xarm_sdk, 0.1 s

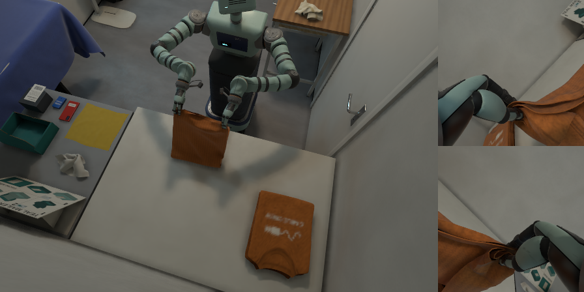R 715 -94 262, 48 0 -88, 88 0 48, 0, tips 13 30 105, 17 42 105, 2 42 105. L 716 138 263, 48 0 -87, -87 0 -48, 0, tips 13 -30 106, 18 -42 106, 6 -43 106. Base. Camera 1285 292 1315, -40 -13 -91, -32 95 1
right.set_servo_cartesian([714.8, -94.2, 262.5, 151.5, -0.2, 89.9])
right.set_gripper_position(0)
right.move_thumb(12.9, 29.8, 105.1)
right.move_index(17.4, 42.3, 105.5)
right.move_middle(1.7, 42.0, 104.8)
left.set_servo_cartesian([715.8, 138.1, 263.5, -151.0, -0.2, -90.2])
left.set_gripper_position(2)
left.move_thumb(13.0, -30.0, 105.8)
left.move_index(17.7, -42.3, 105.5)
left.move_middle(6.0, -43.3, 105.7)
base.move(0.0, 0.0, 0.0)

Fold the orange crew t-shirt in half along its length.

right.set_servo_cartesian([712.7, -94.3, 263.8, 151.6, -0.2, 89.9])
right.move_thumb(15.9, 57.5, 92.2)
right.move_index(15.9, 24.6, 96.6)
right.move_middle(3.8, 35.1, 100.7)
left.set_servo_cartesian([713.7, 138.1, 264.7, -151.1, -0.2, -90.2])
left.set_gripper_position(0)
left.move_thumb(15.5, -60.5, 91.9)
left.move_index(15.7, -24.0, 96.7)
left.move_middle(4.5, -34.3, 100.7)
base.move(15.1, 0.0, 0.0)
